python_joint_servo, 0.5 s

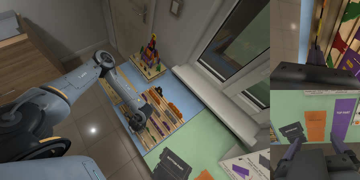R joints -35 129 8 125 -46 9 143, 370 -385 254, 0 0 -100, 0 -100 0, 94. L joints 67 30 -112 113 -66 -31 71, 290 125 45, 0 0 -100, 99 -15 0, 4. Torso joints 550. Base. Head 47 63. Camera 203 47 838, 31 34 -89, 74 -68 0
right.servo_j([-0.606, 2.249, 0.148, 2.177, -0.809, 0.158, 2.505])
right.gripper.move(0.094)
left.servo_j([1.173, 0.525, -1.962, 1.976, -1.144, -0.545, 1.247])
left.gripper.move(0.004)
torso.move(0.550)
base.move(0.000, 0.000, 0.000)
head.move(0.828, 1.098)

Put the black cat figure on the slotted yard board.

right.servo_j([-0.606, 2.249, 0.148, 2.178, -0.809, 0.158, 2.506])
left.servo_j([1.248, 0.553, -1.941, 2.079, -1.219, -0.501, 1.335])
left.gripper.move(0.000)
head.move(0.827, 1.098)
